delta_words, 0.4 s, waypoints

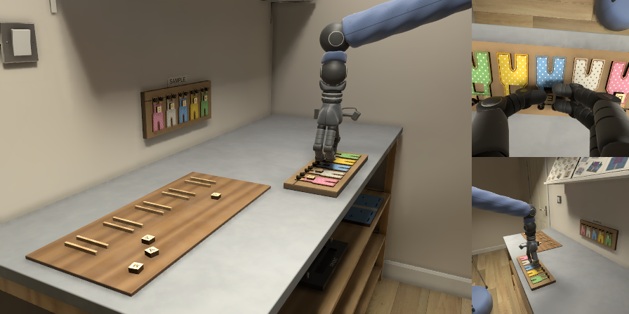R 286 374 1260, 1 100 0, -46 0 -89, 10, tips 0 -18 159, 15 12 158, -15 17 160. Base. Camera 418, 0 28 96, 100 -1 0

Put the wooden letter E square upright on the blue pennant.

R right 2 down 3 away 1 tipaway 0 close 10t500504498i500500500m500494497 B500500500
